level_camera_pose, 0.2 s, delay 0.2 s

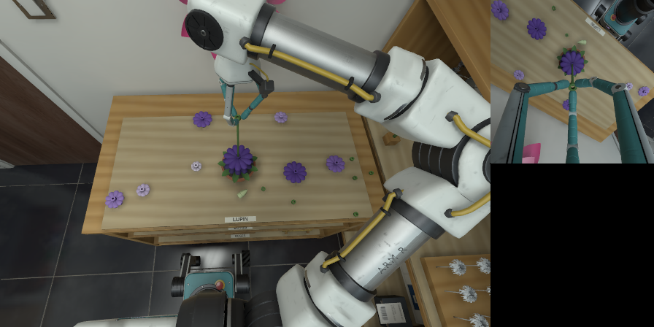R -8 469 335, 0 100 0, -99 0 -15, 12, tips 0 -12 199, 11 6 199, -10 7 199. Base. Camera 1587, 2 91 40, 100 -2 0
R498617334500600500401500485012t500500500i500500500m500500500 B500500500

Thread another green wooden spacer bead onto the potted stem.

R498631334500600500401500485000t500503500i495499499m504497499
